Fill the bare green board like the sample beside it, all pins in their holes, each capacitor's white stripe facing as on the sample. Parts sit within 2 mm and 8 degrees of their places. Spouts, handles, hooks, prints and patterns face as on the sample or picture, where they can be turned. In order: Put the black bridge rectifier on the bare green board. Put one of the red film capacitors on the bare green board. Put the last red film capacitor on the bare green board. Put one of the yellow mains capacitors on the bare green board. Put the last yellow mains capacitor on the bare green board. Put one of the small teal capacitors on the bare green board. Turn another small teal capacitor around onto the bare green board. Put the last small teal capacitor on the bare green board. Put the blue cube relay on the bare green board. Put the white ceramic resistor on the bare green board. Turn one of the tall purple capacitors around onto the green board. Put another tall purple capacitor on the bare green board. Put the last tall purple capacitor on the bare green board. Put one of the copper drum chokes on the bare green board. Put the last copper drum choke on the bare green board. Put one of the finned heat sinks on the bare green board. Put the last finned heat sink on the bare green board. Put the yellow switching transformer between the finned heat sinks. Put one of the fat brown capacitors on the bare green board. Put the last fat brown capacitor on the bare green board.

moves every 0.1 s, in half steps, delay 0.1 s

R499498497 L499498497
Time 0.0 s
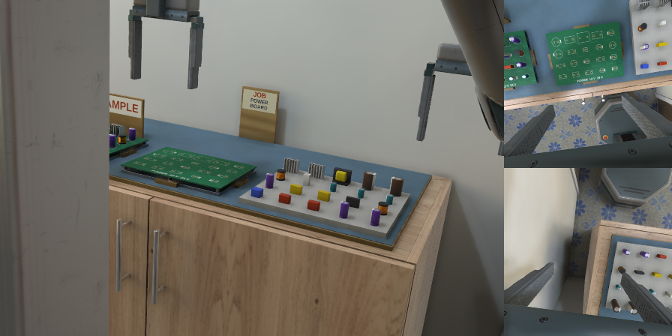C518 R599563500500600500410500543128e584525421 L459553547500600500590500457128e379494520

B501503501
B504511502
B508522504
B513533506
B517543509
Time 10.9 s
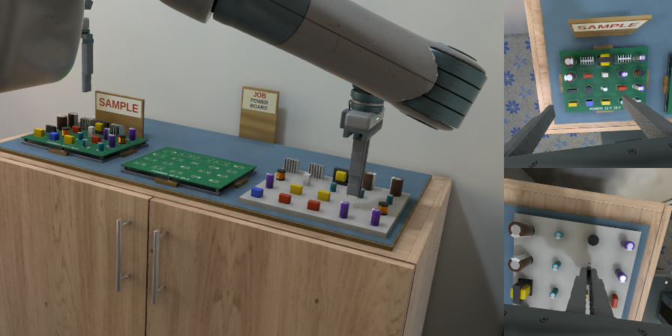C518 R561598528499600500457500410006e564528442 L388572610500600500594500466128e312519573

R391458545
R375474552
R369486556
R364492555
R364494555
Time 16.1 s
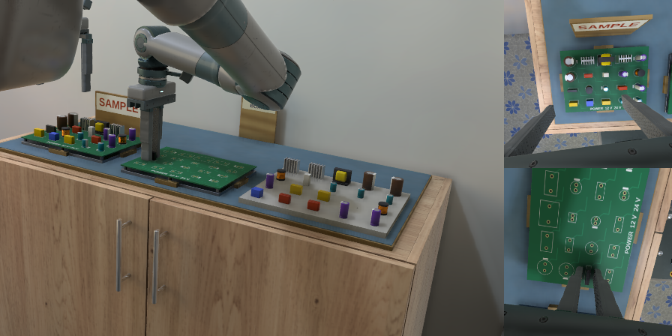C518 R449604576500600500457500410024e511542518 L387573610500600500594500466128e312519573

hold
R502488496
R502476496
R503456495
R506438494
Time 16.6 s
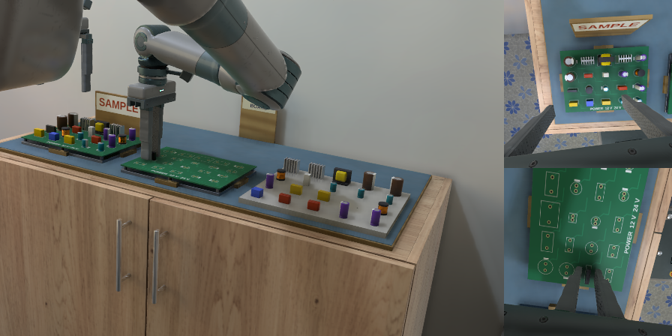C518 R449602576500600500457500410024e512541518 L387573610500600500594500466128e312519573

R527436480
R559448459
R591464438
R615480424
R627490415
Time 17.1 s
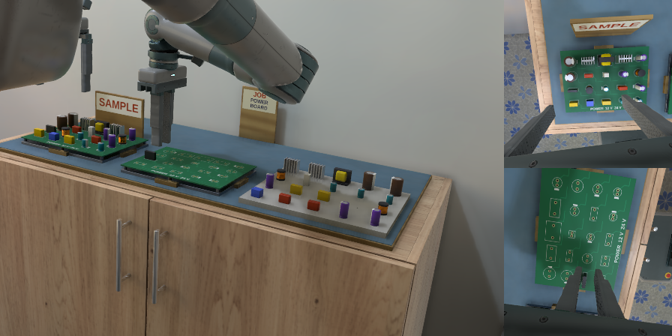C518 R458593570500600500457500410024e519538515 L387573610500600500594500466128e312519573

R631494412
R631496412
R632498410498498499500
R632498410e599472386
R632498410e593466380
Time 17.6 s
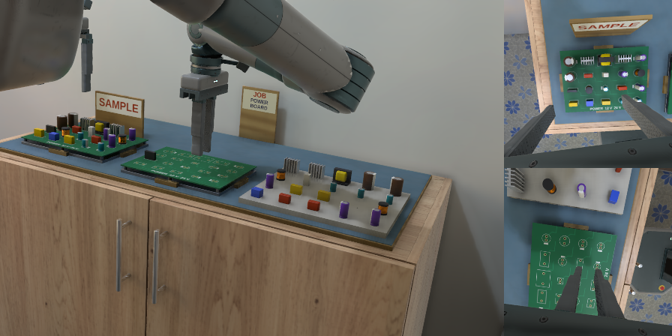C518 R482592554500600500458500409024e540536496 L387573610500600500594500466128e312519573

R632500410
R632500410
R631502412
R631506412
R623516417
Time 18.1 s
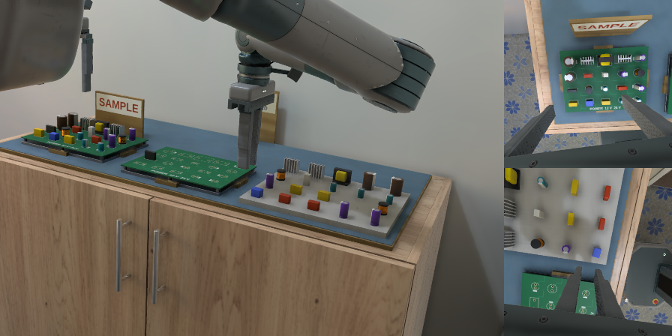C518 R510592536500600500458500409024e560528467 L387573610500600500594500466128e312519573

R612530425
R585546442
R554556464
R527556480
R509548491
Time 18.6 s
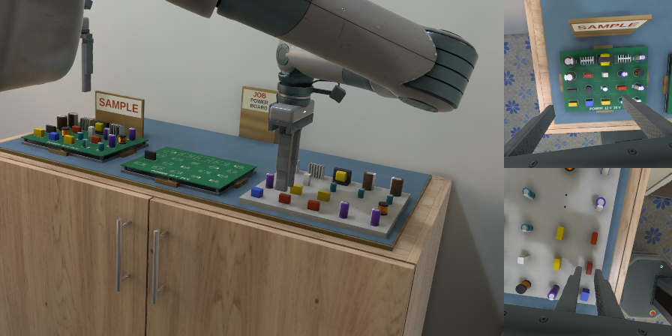C518 R526600526499600500458500409024e565524452 L388572610500600500594500466128e312519573

R502532496
hold
hold
R498500499
hold
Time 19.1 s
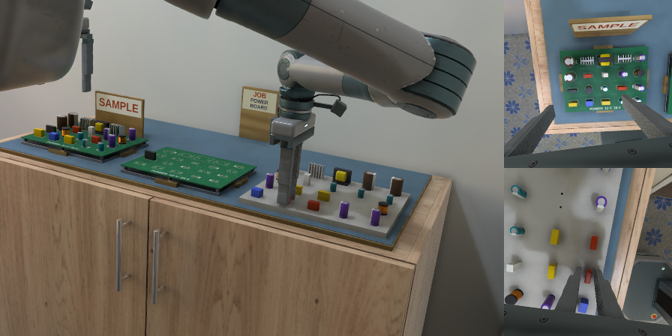C518 R526605526500600500458500409024e564526450 L388573610500600500594500466128e312519573

hold
hold
hold
R497498501
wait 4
R498498499500498500484
hold
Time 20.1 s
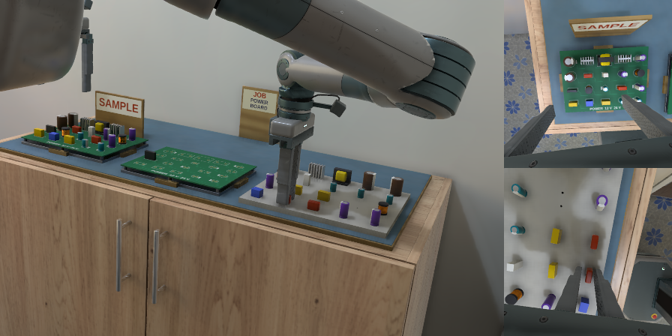C518 R526605526500600500458500409024e564526451 L388573610500600500594500466128e312519573

hold
hold
R498490499
R498476499
R497456501
R494436503
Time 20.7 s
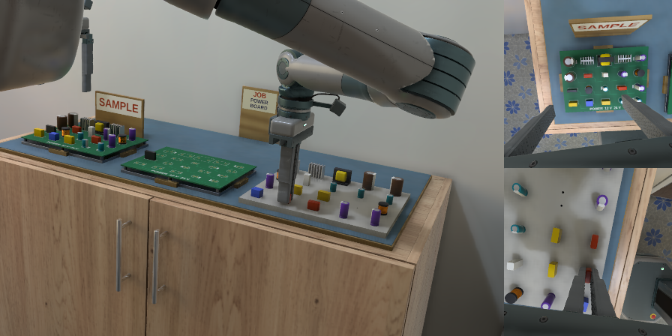C518 R526604526500600499459499409010e564526451 L388573610500600500594500466128e312519573

R477432517
R449438543
R419454567
R400470586500502500500
R388484596e447534638
